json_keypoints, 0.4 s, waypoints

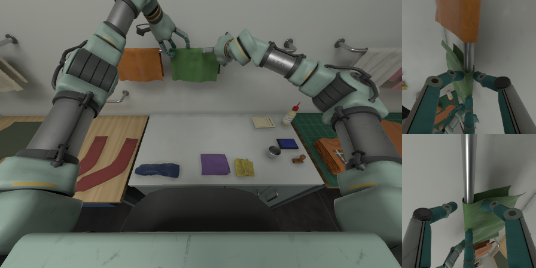R 759 -68 883, 89 27 -36, -45 48 -75, 65, tips 0 -34 147, 29 17 147, -47 27 147. L 764 110 890, 51 -26 -82, 80 50 33, 45, tips 0 17 148, 17 -10 147, -47 -27 147. Base. Head 0 52. Camera 105 0 1124, 62 0 -79, 0 -100 0
{"right": {"points": [652.0, -100.0, 926.5, 778.3, -88.6, 915.4, 740.2, -47.7, 851.0], "thumb": [0.0, -33.8, 146.8], "index": [29.5, 17.2, 146.7], "middle": [-46.8, 26.9, 146.8]}, "left": {"points": [703.4, 142.1, 988.8, 789.9, 126.6, 901.0, 738.1, 94.4, 879.5], "thumb": [0.0, 17.1, 147.8], "index": [17.1, -9.7, 146.5], "middle": [-47.0, -27.0, 146.7]}, "base": [0.0, 0.0, 0.000], "head": [-0.002, 0.902]}

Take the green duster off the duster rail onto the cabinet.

{"right": {"points": [651.6, -100.1, 926.9, 778.0, -88.8, 915.7, 739.7, -47.7, 851.3], "thumb": [0.0, -33.9, 146.8], "index": [29.2, 17.0, 146.7], "middle": [-47.1, 27.0, 146.8]}, "left": {"points": [702.1, 141.7, 987.8, 781.4, 121.8, 896.9, 743.5, 98.4, 881.3], "thumb": [0.0, 7.6, 144.7], "index": [10.5, -6.2, 144.7], "middle": [-47.4, -27.1, 146.7]}, "base": [-0.1, 0.1, 0.000]}
